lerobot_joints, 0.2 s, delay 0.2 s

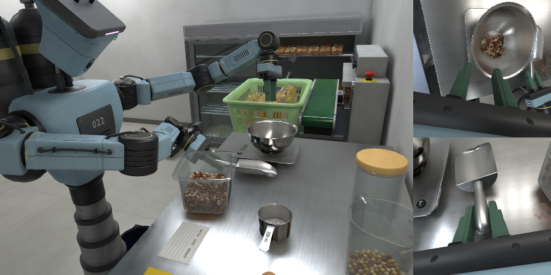R joints 81 -23 -103 86 -151 97 106, 394 214 24, 82 8 -56, 11 -99 2, 22. L joints 85 57 -49 60 89 -112 170, 502 478 187, 12 -33 -94, -26 -92 29, 32. Torso joints 257. Camera 726 -614 498, -38 84 -38, 92 39 -7
{"right_j1.pos": 81.4, "right_j2.pos": -23.1, "right_j3.pos": -103.0, "right_j4.pos": 86.5, "right_j5.pos": -150.8, "right_j6.pos": 96.9, "right_j7.pos": 106.0, "right_grip.pos": 20, "left_j1.pos": 84.9, "left_j2.pos": 57.3, "left_j3.pos": -49.4, "left_j4.pos": 59.6, "left_j5.pos": 88.7, "left_j6.pos": -111.9, "left_j7.pos": 170.5, "left_grip.pos": 29, "t1.pos": 257.2}

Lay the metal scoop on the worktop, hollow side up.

{"right_j1.pos": 79.1, "right_j2.pos": -22.8, "right_j3.pos": -102.1, "right_j4.pos": 86.2, "right_j5.pos": -152.9, "right_j6.pos": 97.5, "right_j7.pos": 104.5, "right_grip.pos": 0, "left_j1.pos": 84.8, "left_j2.pos": 57.3, "left_j3.pos": -49.4, "left_j4.pos": 59.5, "left_j5.pos": 88.7, "left_j6.pos": -111.9, "left_j7.pos": 170.5, "left_grip.pos": 29, "t1.pos": 257.2}
